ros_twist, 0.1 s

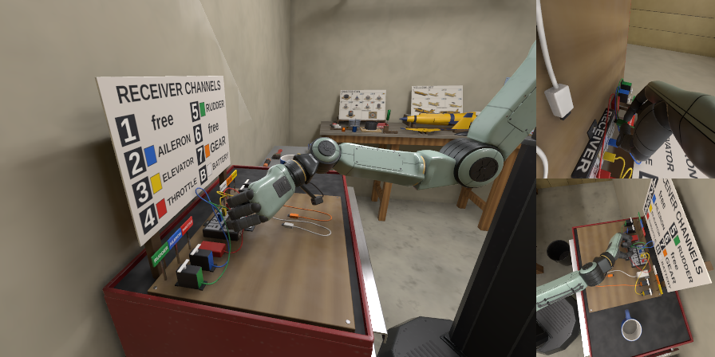R 797 -212 49, 74 -48 -48, 57 82 6, 0, tips 23 43 129, 24 69 131, 8 54 77, -14 51 68. Camera 888 269 345, -33 -86 -38, -93 37 -2

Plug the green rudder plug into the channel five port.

twist: {linear: {x: 0.000, y: 0.000, z: 0.000}, angular: {x: 0.00, y: 0.00, z: 0.00}}
gripper: {position: 0.000}
thumb: {thumb_x: 0.000, thumb_y: 0.000, thumb_z: 0.000}
index: {index_x: 0.000, index_y: 0.000, index_z: 0.000}
middle: {middle_x: 0.000, middle_y: 0.000, middle_z: 0.000}
ring: {ring_x: 0.000, ring_y: 0.000, ring_z: 0.000}
